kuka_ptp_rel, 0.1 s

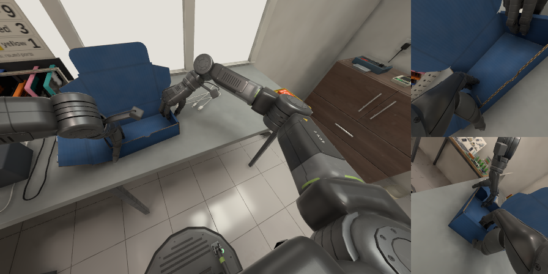R joints 91 34 -73 69 121 -72 -77, 603 -105 45, 10 23 -97, -20 96 21, 15, tips 15 32 125, 24 61 126, 6 62 125, -10 40 66, -21 39 60. L joints 126 28 -119 110 74 -64 86, 525 92 26, -17 4 -98, -99 -1 17, 95, tips -2 3 121, 21 -103 125, 3 -110 124, -10 -99 123, -28 -103 103. Torso joints 140. Base. Head -24 40. Camera 186 -35 446, 53 -31 -79, -40 -91 9

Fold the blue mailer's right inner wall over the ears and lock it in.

R: PTP_REL {A1 -0.05, A2 0.13, A3 0.01, A4 0.35, A5 -0.09, A6 0.17, A7 0.25}
R: GRIP(0.0)
R: SET_thumb({thumb_x 0.0, thumb_y 1.6, thumb_z 0.0})
R: SET_index({index_x 0.0, index_y -1.5, index_z 0.1})
R: SET_middle({middle_x 0.0, middle_y -1.0, middle_z -0.1})
L: GRIP(92.0)
